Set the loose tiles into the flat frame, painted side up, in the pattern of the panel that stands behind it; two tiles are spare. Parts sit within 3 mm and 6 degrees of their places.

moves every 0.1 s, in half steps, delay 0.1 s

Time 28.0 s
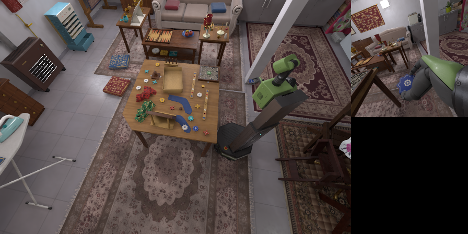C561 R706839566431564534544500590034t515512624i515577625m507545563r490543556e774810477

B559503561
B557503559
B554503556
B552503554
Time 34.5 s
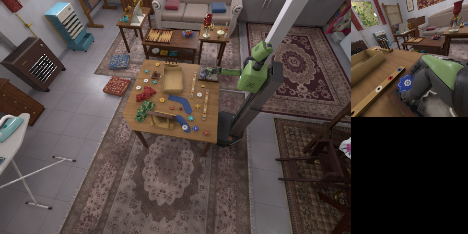C561 R576857608430570485480500598033t515513624i515577625m507545563r490543556e686819571

R500526498500500498500
R500524498
R500516498500500500500
hold
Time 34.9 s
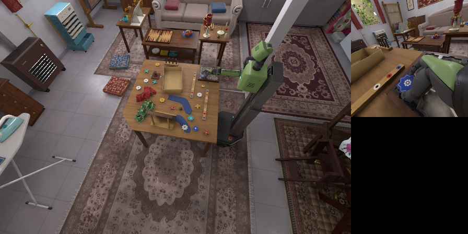C561 R576861608431571485479501598033t515513624i515577625m507545563r490543556e685820569

hold
Rt501513499i501487498
R500504498t500505500i500495500
Rt500499500i500501500
R500502498t500498500i500502500
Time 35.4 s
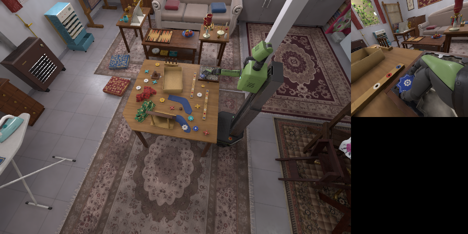C561 R576861607431571485479501598034t516512624i515577625m507545563r490543556e685820569

R500496498t499497500i500504500
R502486500t500497500i500505500
R516470503504496504500t500496500i500507500m500499505r500498504
R536458507505492508500t500498500m500498507r500499505
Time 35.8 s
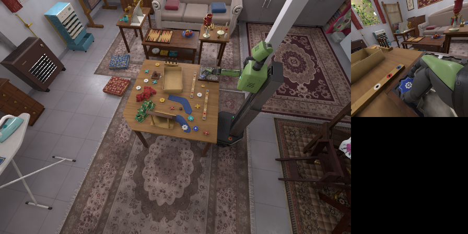C561 R576860608431571485480501598039t515509624i515581625m507545563r490543556e685819570

R557456510503486510500m500498507r500499505
R567460515499480510500m500500506r500499506
R561468515495478508500m500501504
R545476512492480503500m500501503r500499504
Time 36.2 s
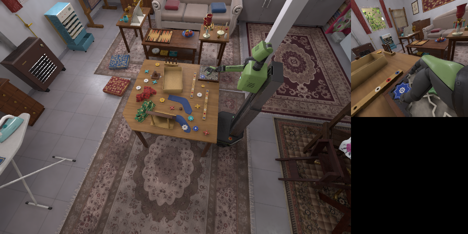C561 R589849610428566478468497595043t515507624i515586625m507543572r490541563e703799587

R522488506494486500500
hold
hold
hold
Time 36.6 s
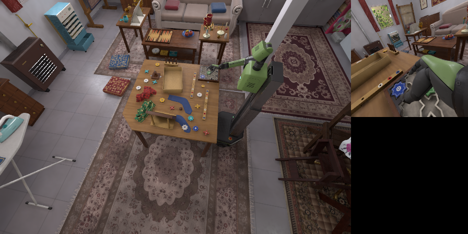C561 R593846611430565470461500592043t515507624i515586625m506543574r490540566e705791593

R498504502
hold
R498504502
R498504504
hold
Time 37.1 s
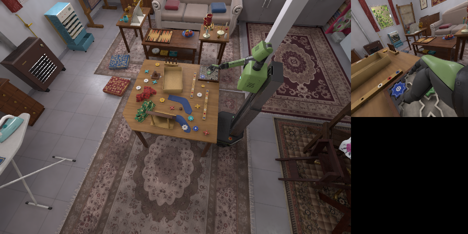C561 R593847611430565470461500592043t515507624i515586625m506543574r490540566e705791593

hold
hold
B499500503
B497500513
B494500527
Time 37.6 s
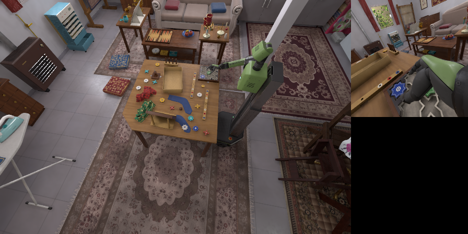C561 R593847611430565470460500592043t515507624i515586625m506543574r490540566e704791593

R496502498 B491500540
B488499552
B486499562
B484499568
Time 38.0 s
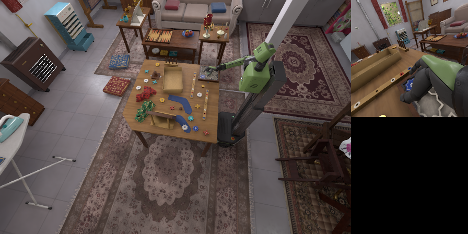C561 R581847599435565461449500586043t515507624i515586625m506543574r490540566e696791595

R496502498500500500500 B483499572
B483499574
B483499574
R498504500 B483499571
